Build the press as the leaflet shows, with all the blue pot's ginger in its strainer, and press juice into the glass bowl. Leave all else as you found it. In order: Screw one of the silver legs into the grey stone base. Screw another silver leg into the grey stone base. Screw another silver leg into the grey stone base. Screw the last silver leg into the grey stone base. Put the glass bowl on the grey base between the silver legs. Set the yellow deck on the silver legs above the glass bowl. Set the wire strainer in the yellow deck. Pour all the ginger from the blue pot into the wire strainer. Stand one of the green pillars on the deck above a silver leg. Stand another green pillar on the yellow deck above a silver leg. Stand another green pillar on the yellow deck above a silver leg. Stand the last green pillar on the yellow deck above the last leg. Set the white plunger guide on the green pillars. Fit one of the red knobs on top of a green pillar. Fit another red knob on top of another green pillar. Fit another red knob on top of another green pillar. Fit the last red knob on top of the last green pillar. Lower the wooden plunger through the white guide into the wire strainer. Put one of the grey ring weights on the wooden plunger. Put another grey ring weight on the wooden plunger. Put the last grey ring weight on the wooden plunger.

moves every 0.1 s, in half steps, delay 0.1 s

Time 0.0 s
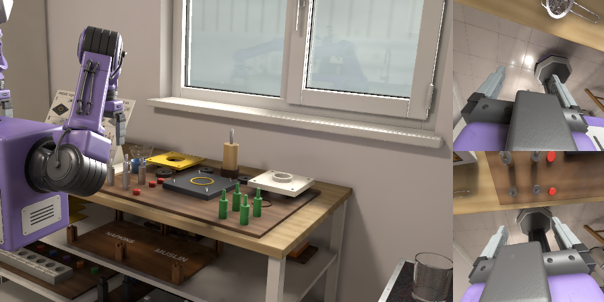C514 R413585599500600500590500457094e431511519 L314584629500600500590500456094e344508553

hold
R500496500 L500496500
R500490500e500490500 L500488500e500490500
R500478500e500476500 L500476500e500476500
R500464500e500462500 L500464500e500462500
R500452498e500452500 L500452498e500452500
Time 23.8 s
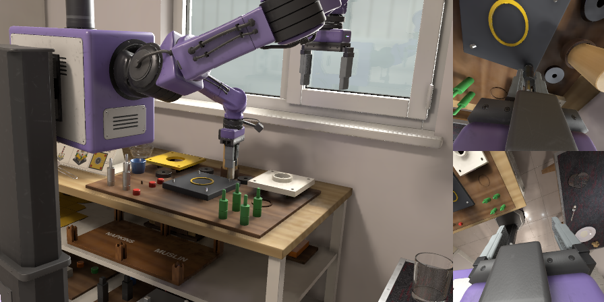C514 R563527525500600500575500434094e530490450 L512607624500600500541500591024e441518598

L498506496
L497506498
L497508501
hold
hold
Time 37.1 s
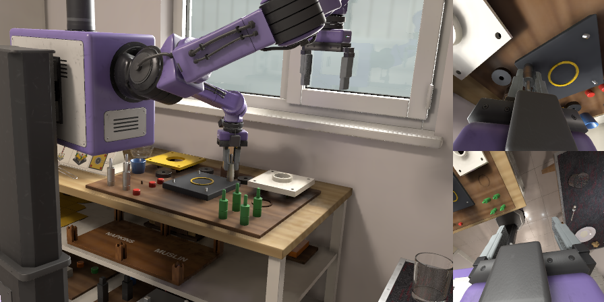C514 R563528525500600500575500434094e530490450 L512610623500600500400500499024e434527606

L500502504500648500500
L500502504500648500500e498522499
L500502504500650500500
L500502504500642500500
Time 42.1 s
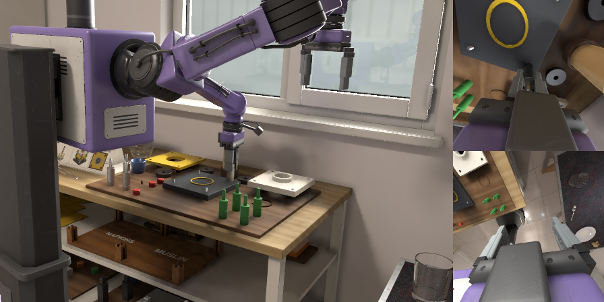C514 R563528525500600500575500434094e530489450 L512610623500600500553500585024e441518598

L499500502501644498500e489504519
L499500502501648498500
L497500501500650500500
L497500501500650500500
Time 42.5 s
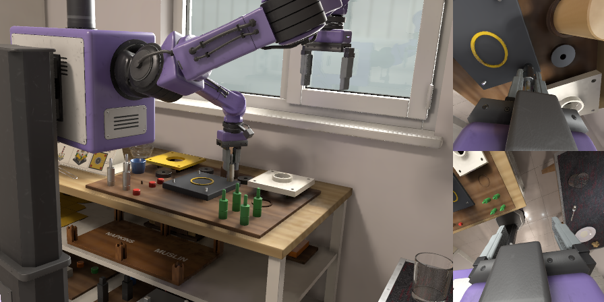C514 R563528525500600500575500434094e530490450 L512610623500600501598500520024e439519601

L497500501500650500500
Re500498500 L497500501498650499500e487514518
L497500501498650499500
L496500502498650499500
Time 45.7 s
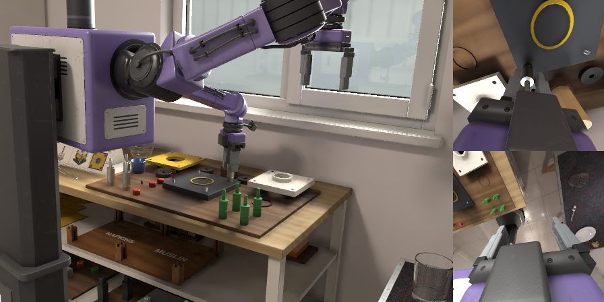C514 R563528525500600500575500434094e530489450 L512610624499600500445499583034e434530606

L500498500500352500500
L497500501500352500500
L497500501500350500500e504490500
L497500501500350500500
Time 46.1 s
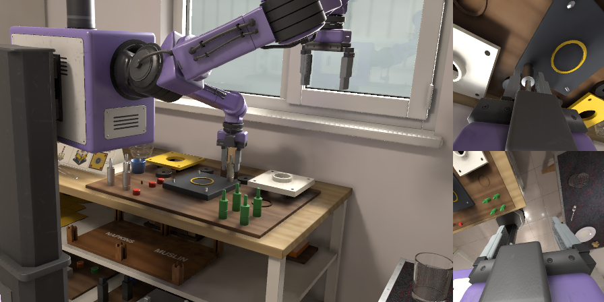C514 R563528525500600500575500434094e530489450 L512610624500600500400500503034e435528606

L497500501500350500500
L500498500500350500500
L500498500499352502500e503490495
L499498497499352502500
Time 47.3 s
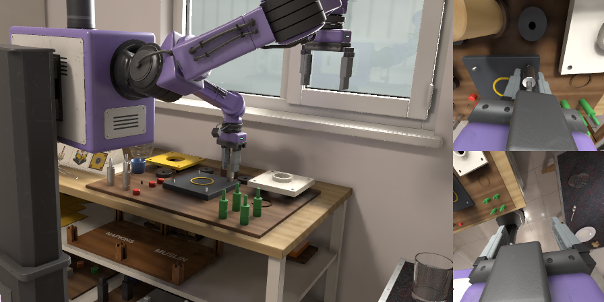C514 R563528525500600500575500434094e530489450 L512610624501600500583500444034e437521603

L501498498500352500500
L500498500500350500500e511494488
L500498500500350500500
L500500500500350500500
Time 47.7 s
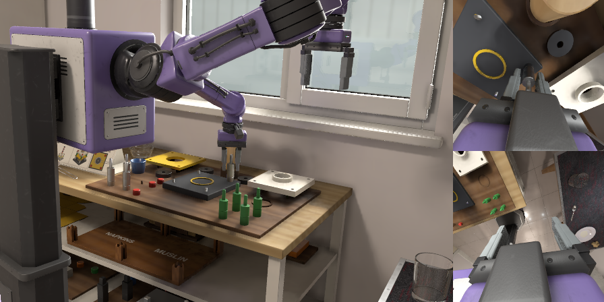C514 R563528525500600500575500434094e530489450 L512610624500600501597500526034e439519600

L500500500500350500500
L502500501500358500500
L502498501500398500500
L500498500500444500466
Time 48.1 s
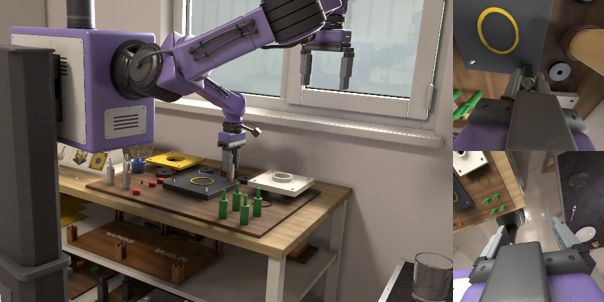C514 R563528525500600500575500434094e530489450 L512610623500600501549500587034e441519598

L500500500
hold
hold
hold
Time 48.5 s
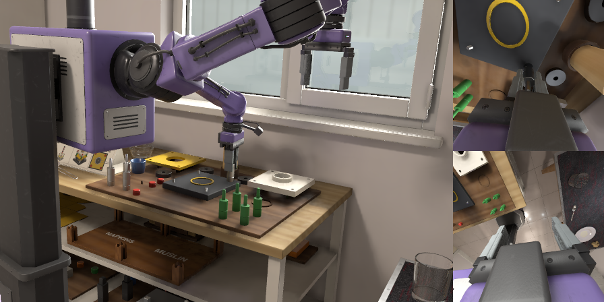C514 R563527525500600500575500434094e530489450 L512610623500600500541500591024e441519597

hold
L500500500500548500500e493504512
L500500500500596500500
L500500500500632500500
L500500500500644500500
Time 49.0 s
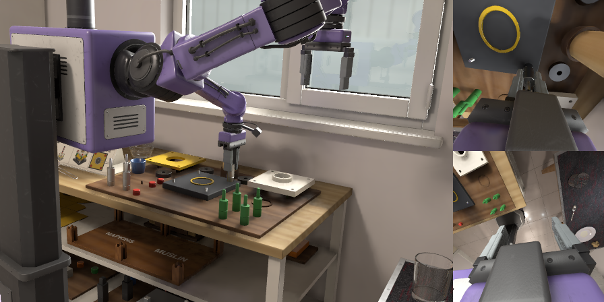C514 R563528525500600500575500434094e530489450 L512610623500600501574500567024e440519599

L497502501500648500500
L497502501500650500500
L497502501500650500500
Re500500500 L497502501498650499500e487510518
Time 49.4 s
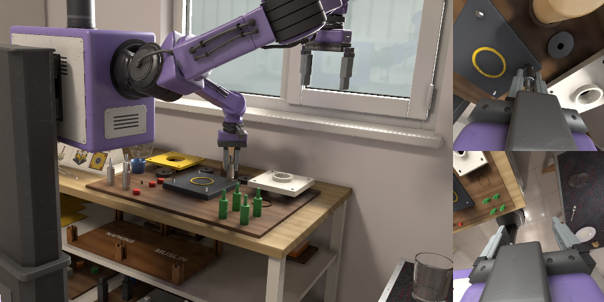C514 R563528525500600500575500434094e530489450 L512610623500600501599500488024e439520601

L497502501498650499500
L497502501498650499500
L497502501498650499500
L497502501500650500500e488516514
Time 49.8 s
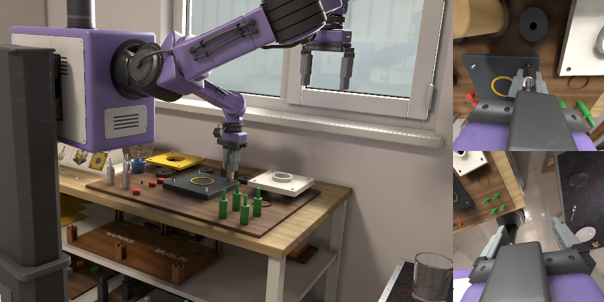C514 R563528525500600500575500434094e530489450 L512610623501600500555500417024e437522603

L496502502500650500500
L496502502499650502500
L496502502499650502500
L496502502499648502500
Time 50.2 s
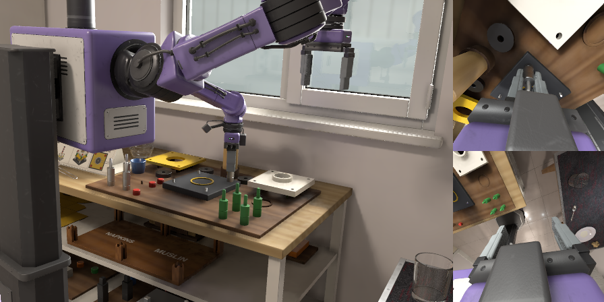C514 R563528525500600500575500434094e530489450 L512610623501600500473500404024e436524605

L496502502499648502500
L495502504499650502500e493520505
L497502505499650502500
L497502505499650502500
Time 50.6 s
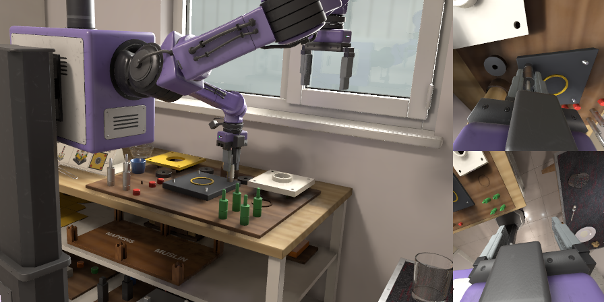C514 R563528525500600500575500434094e530489450 L512610623500600500409500457024e435527606

L498502503500650500500
L498502503500650500500
L498502503500650500500
L498502503500648500500e495518504
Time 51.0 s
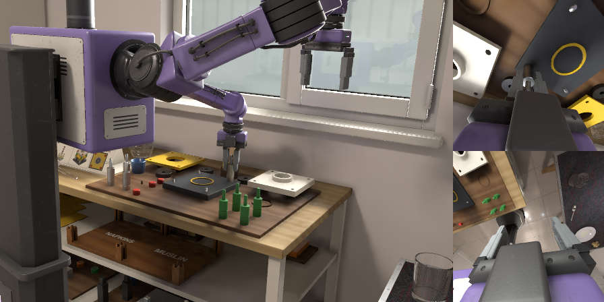C514 R563527525500600500575500434094e530489450 L512610623500600500409500541024e434528606

L498502503500648500500
L500502504500642500500
L501502503500602500500
L501502503500556500510
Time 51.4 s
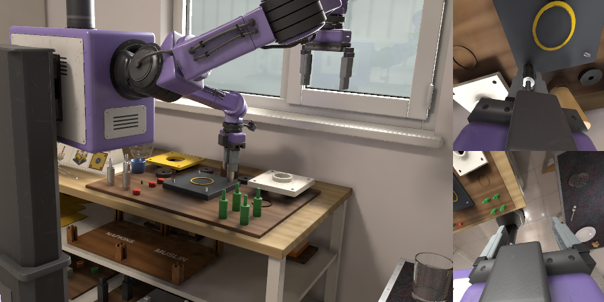C514 R563527525500600500575500434094e530489450 L512610623500600500465500594024e434531606

hold
hold
hold
hold
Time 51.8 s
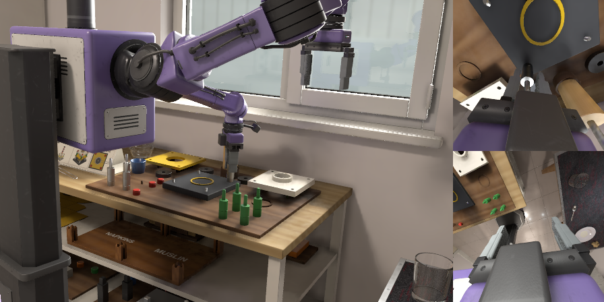C514 R563528526500600500575500434094e530489450 L512611624500600500473500596034e434531606

L498498499
hold
hold
hold
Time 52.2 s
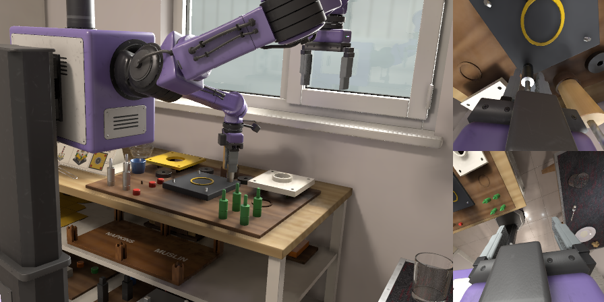C514 R563528525500600500575500434094e530489450 L512610624500600500473500596034e434531606

L500500500500454500500
L500500500500406500500
L500500500500370500500
L499500502502358501500e505494496
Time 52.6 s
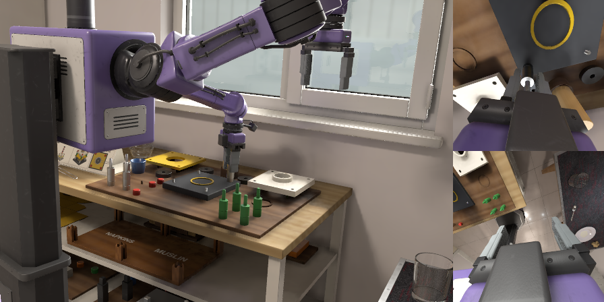C514 R563528525500600500575500434094e530489450 L512610624500600500437500578034e434530606

L499498502502354501500
L497500501500354500500
L497500501500354500500
L498500499500354500500
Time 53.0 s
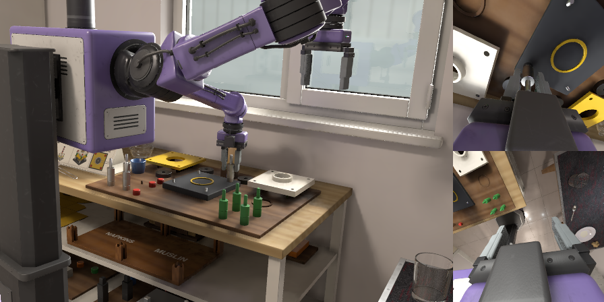C514 R563528525500600500575500434094e530489450 L512611624500600500400500506034e435528606

L500498500500354500500e503492499
L500498500500352500500
L500498500500352500500
L498500499500352500500
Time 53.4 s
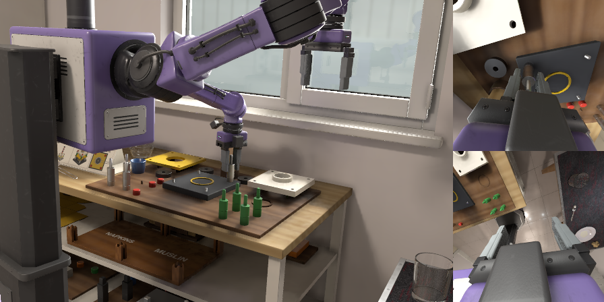C514 R563528525500600500575500434094e530489450 L512610624500600500430500429034e435526606

L499500497500354500500
L498500499500354500500e505486496
L500498500500354500500
L498500499500354500500
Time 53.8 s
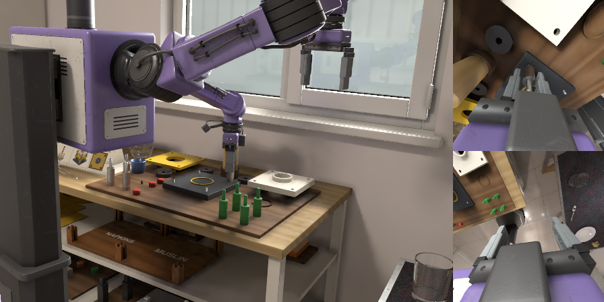C514 R563527525500600500575500434094e530489450 L512610624501600500506500400034e436523605

L500500500500354500500
L498500499500352500500e506490494
L500500500500352500500
L500498500500360500500
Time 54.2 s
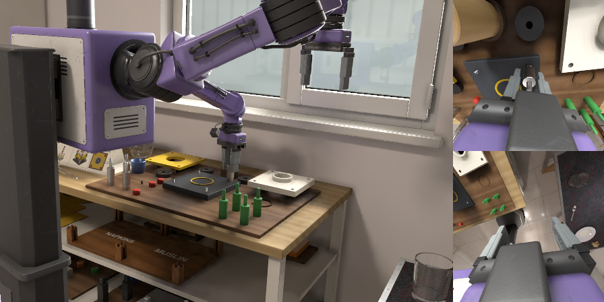C514 R563528525500600500575500434094e530489450 L511611624501600500579500438034e437521603

L500498500500400500500
L500498500500446500466
hold
hold
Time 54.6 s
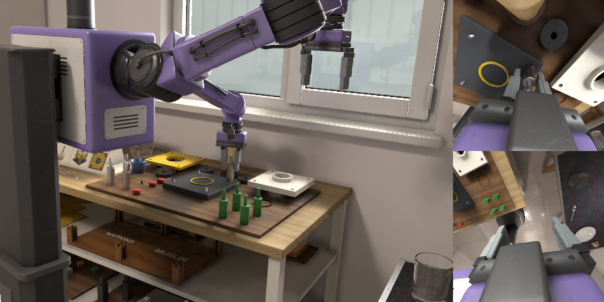C514 R563528525500600500575500434094e530489450 L512610624500600501597500477034e438520602

hold
hold
hold
hold
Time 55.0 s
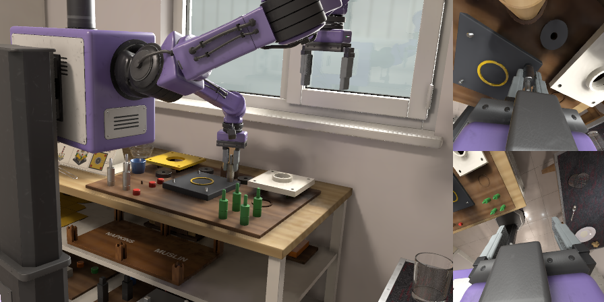C514 R563528525500600500575500434094e530489450 L512610623501600501597500478024e438520602

L497500501500500500500
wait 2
L497500501500546500500
L497500501500594500500
L497500501500630500500
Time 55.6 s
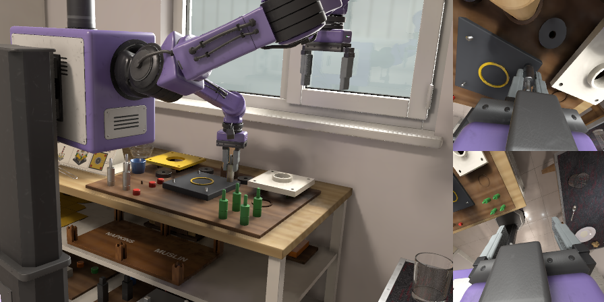C514 R563528525500600500575500434094e530489450 L512610623501600501594500466024e438520602

L497502501500642500500
L497502501500646500500e488516514
L497502501500648500500
L496502502498648499500
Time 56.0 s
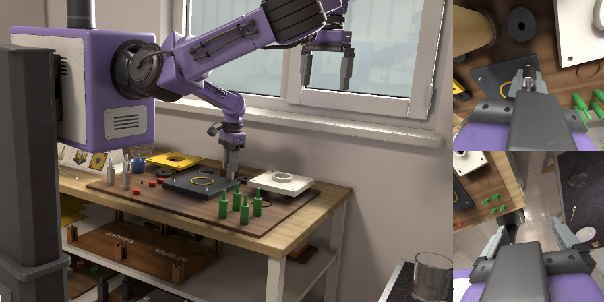C514 R563528525500600500575500434094e530490450 L512610623501600500531500405024e436523604

L496502502498648499500
L496502502500648500500
L496502502500648500500
L496502502499648502500e496522502
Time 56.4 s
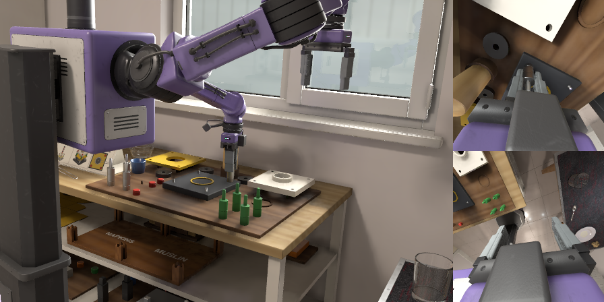C514 R563528525500600500575500434094e530490450 L512610623501600500449500414024e435525605

L496502502499646502500
L498502503500646500500
L499502502500646500500
L499502502499648502500
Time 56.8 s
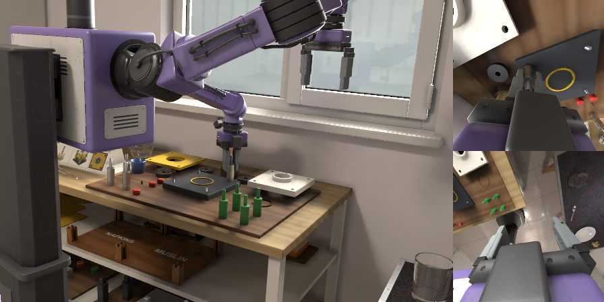C514 R563528525500600500575500434094e530489450 L512610623500600500402500480024e435527606

L499502502499648502500e497518498
L499502502500648500500
L498502499499644502500
L498502499499618502500
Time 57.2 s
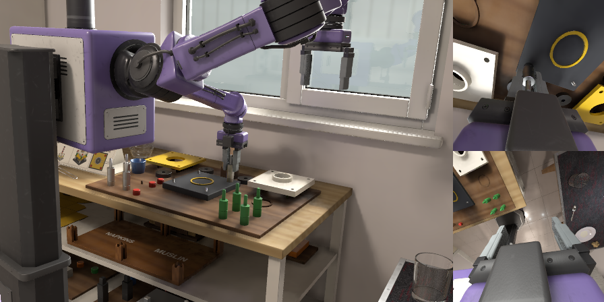C514 R563528526500600500575500434094e530489450 L512610624500600500419500558025e434530606

L497502498499590502500
L496502500500566500500
L497500501500556500500
L499500502500552500500
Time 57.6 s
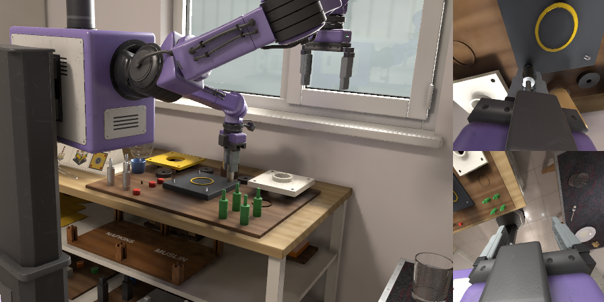C514 R563528525500600500575500434094e530489450 L512610623500600500452500588024e434530606

L499500502500548500500
L499500502502536501500
hold
hold
